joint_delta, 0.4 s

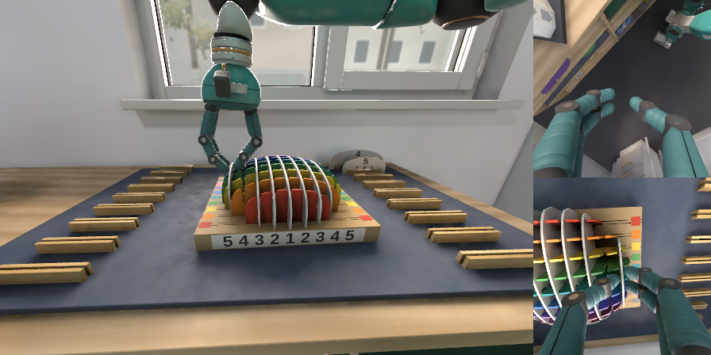R joints 105 54 -71 101 91 -85 -3, 507 -86 112, 2 7 -100, 28 96 8, 7, tips 0 -12 146, 12 11 147, -12 11 147. L joints 126 143 -80 130 -69 103 -138, 244 477 259, 5 2 -100, -90 -44 -6, 20, tips 0 19 145, 12 -18 147, -12 -18 147. Torso joints 400. Base. Head -21 21. Camera 185 -33 205, 87 -33 -36, -35 -94 0

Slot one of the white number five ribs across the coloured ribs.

R509502507499509489500501t500500500i500499500m500501500 L500500500500500500500501t500500500i500500500m500500500 B500500500 E500500
